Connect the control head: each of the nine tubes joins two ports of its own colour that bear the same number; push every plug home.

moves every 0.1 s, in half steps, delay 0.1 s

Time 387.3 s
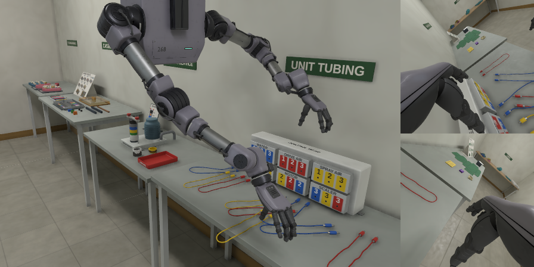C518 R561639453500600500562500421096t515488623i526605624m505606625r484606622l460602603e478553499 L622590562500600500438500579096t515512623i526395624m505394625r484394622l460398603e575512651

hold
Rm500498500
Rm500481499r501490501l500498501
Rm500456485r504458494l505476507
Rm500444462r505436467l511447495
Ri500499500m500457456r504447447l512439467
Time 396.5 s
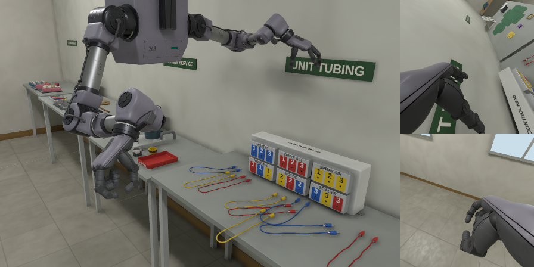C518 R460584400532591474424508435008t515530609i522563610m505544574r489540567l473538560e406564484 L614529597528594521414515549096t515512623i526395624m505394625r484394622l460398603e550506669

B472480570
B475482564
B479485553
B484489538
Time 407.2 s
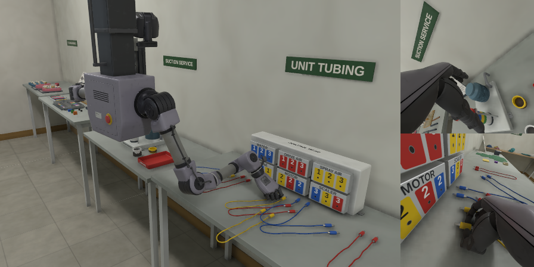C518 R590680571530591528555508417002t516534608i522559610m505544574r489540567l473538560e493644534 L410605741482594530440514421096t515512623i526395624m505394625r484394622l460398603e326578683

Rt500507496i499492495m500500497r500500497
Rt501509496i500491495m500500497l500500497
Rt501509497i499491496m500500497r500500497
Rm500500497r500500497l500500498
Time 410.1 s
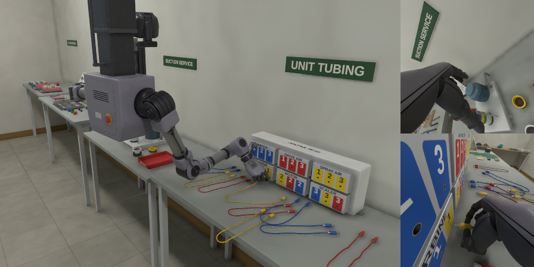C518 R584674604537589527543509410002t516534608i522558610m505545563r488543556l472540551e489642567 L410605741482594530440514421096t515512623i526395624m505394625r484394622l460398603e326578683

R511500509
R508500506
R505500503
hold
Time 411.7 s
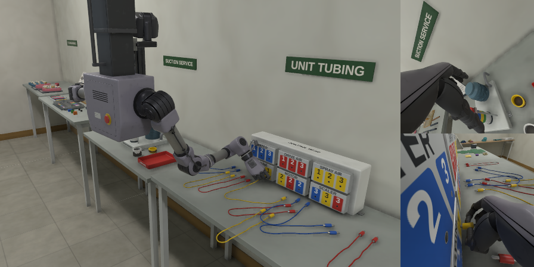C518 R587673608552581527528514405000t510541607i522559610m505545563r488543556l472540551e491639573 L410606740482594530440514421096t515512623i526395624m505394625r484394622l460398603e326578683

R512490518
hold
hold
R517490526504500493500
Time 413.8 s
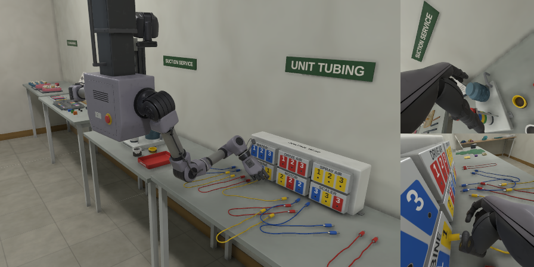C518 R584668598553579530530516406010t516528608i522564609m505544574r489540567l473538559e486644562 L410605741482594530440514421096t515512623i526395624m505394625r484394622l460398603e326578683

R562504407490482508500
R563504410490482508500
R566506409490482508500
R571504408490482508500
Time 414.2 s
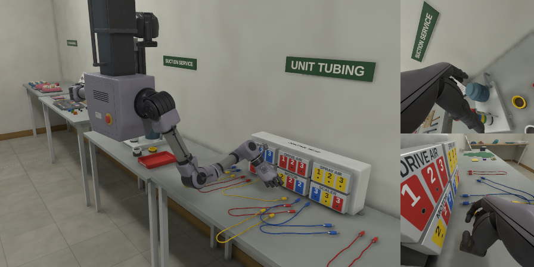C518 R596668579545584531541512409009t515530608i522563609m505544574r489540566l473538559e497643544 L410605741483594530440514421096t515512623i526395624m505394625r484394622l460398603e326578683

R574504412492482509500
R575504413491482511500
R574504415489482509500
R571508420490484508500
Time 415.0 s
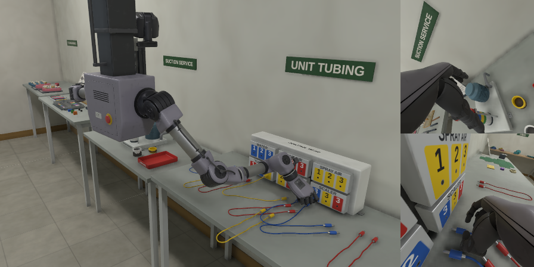C518 R621674548528591530558508419009t515530608i522563609m505544574r489540566l473538559e516630525 L411605740482594530440514421096t515512623i526395624m505394625r484394622l460398603e326578683

hold
R500500500500500500500
hold
hold
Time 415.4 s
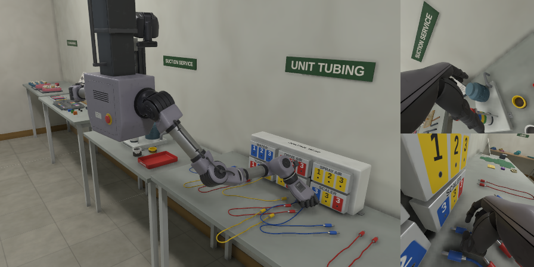C518 R622676548529591529559508419009t515530608i522563609m505544574r489540566l473538559e515630525 L410605741482594530440514421096t515512623i526395624m505394625r484394622l460398603e326578683

R502510504
R504520505
R502526508
R502522508
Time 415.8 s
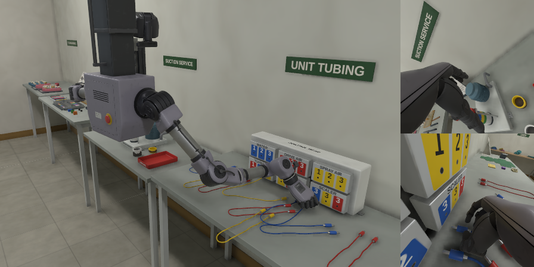C518 R622679548528591529559508419009t515530608i522563609m505544574r489540566l473538559e515630528 L410605741482594530440514421096t515512623i526395624m505394625r484394622l460398603e326578683

R502514504499500502500
R500506500
hold
Ri500499501
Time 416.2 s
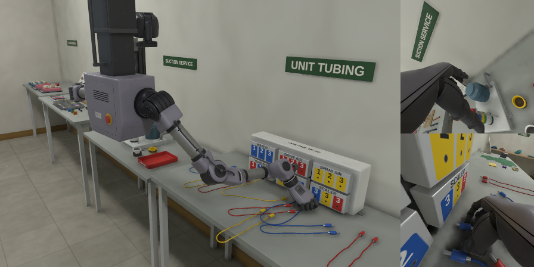C518 R622681549528592529559508419008t515530608i522563609m505544574r489540566l473538559e516630530 L410605741482594530440514421096t515512623i526395624m505394625r484394622l460398603e326578683

Rt500504501i500496501
hold
Ri500495500
Rt500503500i500495500
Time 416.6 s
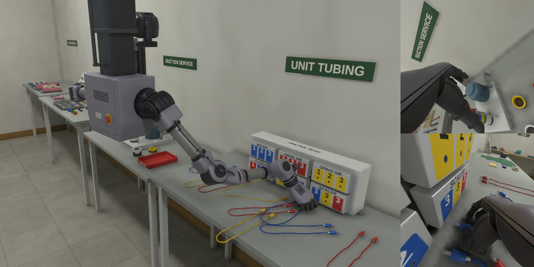C518 R622680549528592529559508419004t516532608i522560610m505544574r489540566l473538559e516630530 L410605741482594530440514421096t515512623i526395624m505394625r484394622l460398603e326578683

Rt500500499i500498498
Rt500504498i499495497m500500498r500500498l500500498
Rt501508496i500492495m500500497r500500497
Rt500509496i499491495m500500497l500500497
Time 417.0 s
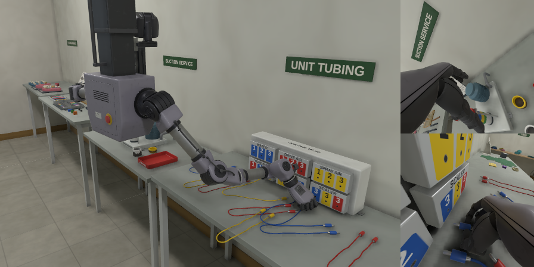C518 R622681549528592529559508419003t516533608i522558609m505544574r489540566l473538559e516630530 L410605741482594530440514421096t515512623i526395624m505394625r484394622l460398603e326578683

Rt501510496i499491495m500500497r500500497
Rm500500497r500500497l500500498
Ri499491496m500500497l500500498
Rm500500497r500500497l500500498
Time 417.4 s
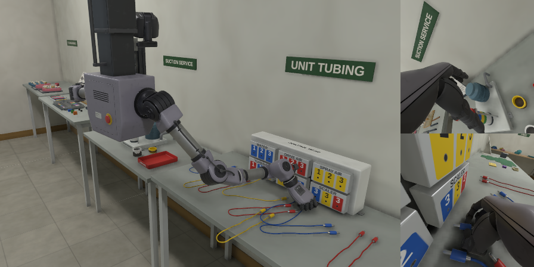C518 R622681549528592529559508419001t515534607i522557609m505544570r489540562l473538556e516630530 L410605741482594530440514421096t515512623i526395624m505394625r484394622l460398603e326578683

R498498499
R490480493m500500497r500501497l500501498
R477458494t502508497i499492496m500500497l500501498
R462450518501502498500t502505499i500495498m500500497r500501498l500501498
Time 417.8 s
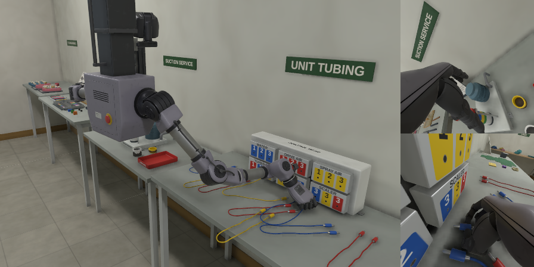C518 R621679549528592529559508419001t515534607i522556609m505544567r489540559l473538554e515631528 L410605741482594530440514421096t515512623i526395624m505394625r484394622l460398603e326578683

R448458552501506498500t502506498i499494497m500501497r500501498l500501498
R440464575503508499500t502507497i499493496
R439466580503506499500t502509496i499492495r500501499l500501499
R440466578501506498500t503510496i500491494r500501499
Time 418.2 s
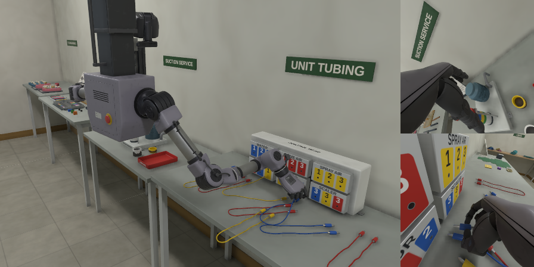C518 R612670557530591529556508418002t515534608i522557610m505545563r488542556l472540551e510634526 L410605741482594530440514421096t515512623i526395624m505394625r484394622l460398603e326578683

R439468577501506498500
R439468580503506499500t503511496i499490495r500501500
R439466580503506499500
R440468578501506498500
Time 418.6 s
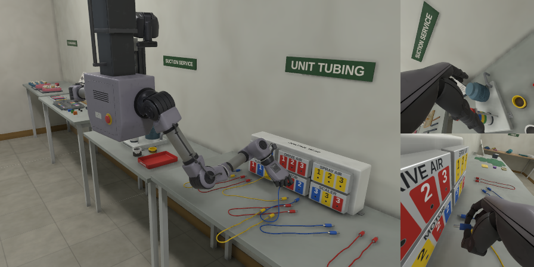C518 R598663575532590529552508415001t515535608i522556609m505545563r488543556l472540551e502640541 L410605741482594530440514421096t515512623i526395624m505394625r484394622l460398603e326578683

R442468576501506498500
R440468575503506499500
R442468576503506499500
R442470576500506500500
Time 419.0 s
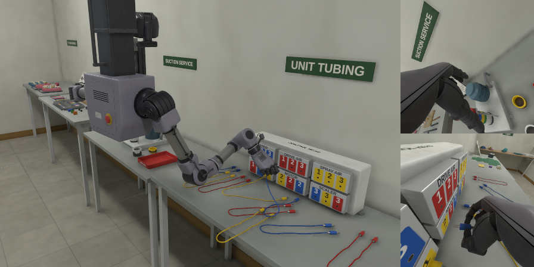C518 R587656588534590528549509413001t515535608i522557610m505545563r488543556l472540551e495642554 L410605741482594530440514421096t515512623i526395624m505394625r484394622l460398603e326578683

R442468576501506498500
R444472576501506498500
R454478573501506498500i499489493
R483494561t503509496i499490494
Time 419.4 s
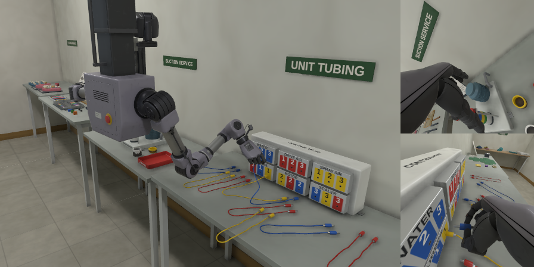C518 R575650604537589527545509411001t515535608i522557610m505545563r488543556l472540551e486641572 L410605741482594530440514421096t515512623i526395624m505394625r484394622l460398603e326578683

R514508541502502501500t503505498i500493496
R521510519t503504498i500495497
R512506508t503505498i500494497
Rt502505498
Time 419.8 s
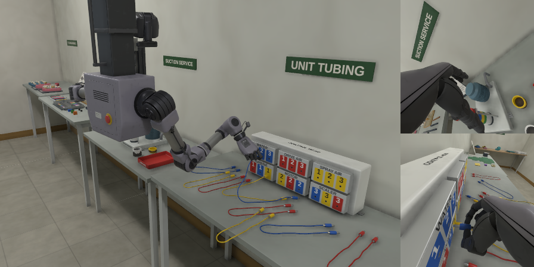C518 R575650613537589527543509410002t515534608i522557610m505545563r488543556l472540551e485637579 L411605741482594530440514421096t515512623i526395624m505394625r484394622l460398603e326578683

Ri500495497
hold
hold
R502498501
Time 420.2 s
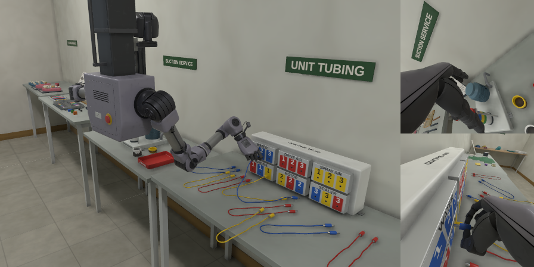C518 R575650614537589527543509410002t516534608i522557610m505545563r488543556l472540551e486637580 L410605741482594530440514421096t515512623i526395624m505394625r484394622l460398603e326578683

R505498503
R510498507
R512500508
R508500506
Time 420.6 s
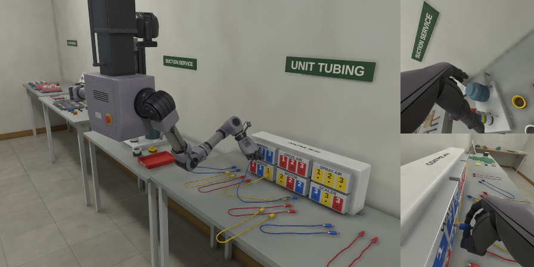C518 R576650614537589527543509410002t516534608i522557610m505545563r488543556l472540551e486637580 L410605741482594530440514421096t515512623i526395624m505394625r484394622l460398603e326578683

R505500503
hold
hold
hold
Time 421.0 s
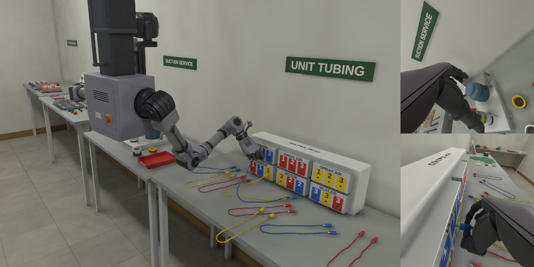C518 R577650615537589527543509410002t515534608i522557610m505545563r488543556l472540551e488636581 L410605741482594530440514421096t515512623i526395624m505394625r484394622l460398603e326578683

R504498505503502495500t502510496i499491495m500500502r500499501l500500501
R508496510506506492500t504516492i499485491r500499502
R509494516509512489500t505523487i498479485r500499501
R513492521511518488500t506526484i498476482m500500499
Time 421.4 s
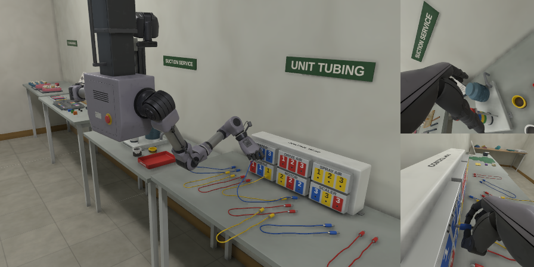C518 R578650616540587528542510410001t515535608i522556609m505545564r488542557l472540552e487636581 L410605740482594530440514421096t515512623i526395624m505394625r484394622l460398603e326578683

R514490526511518488500t508528482i498474479r500501499l500500499
R516490530511516491500t508530479i498472475
R517488533512512489500i498471474
R522488536512508489500r500500499
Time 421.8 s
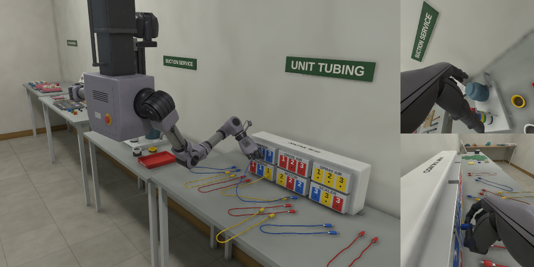C518 R579649618549583528531513406000t511538607i522558610m505545563r488543557l472540551e487635583 L410606740482594530440514421096t515512623i526395624m505394625r484394622l460398603e326578683

R519488532508502491500t511525481
R518488527
hold
hold
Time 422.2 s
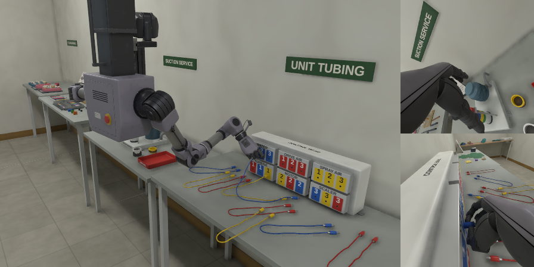C518 R581649620554579529527516405000t508544605i522562610m505545563r488543556l472540551e487634585 L410606740482594530440514421096t515512623i526395624m505394625r484394622l460398603e326578683

hold
hold
R506494509t511519486i497469477r500499500
R499500497t508507495i499479488m500500502r500498504l500499504
R496502492t504492501i500496497m500499506r500497507l501498507
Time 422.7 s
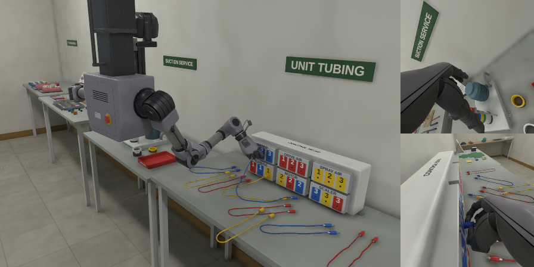C518 R581649620554578530528517405000t508543606i522561610m505545563r488543556l472540551e487634584 L410606740482594530440514421096t515512623i526395624m505394625r484394622l460398603e326578683

R489498491t507493502i500497499m500499508r500500507l500499506
R473484482t505491502i500502500m500500506r500499507l500499505
R461470469t506490502i501504500m500500506r500499506l500499503
R471474442498502503500t502493501i500504499r500499503
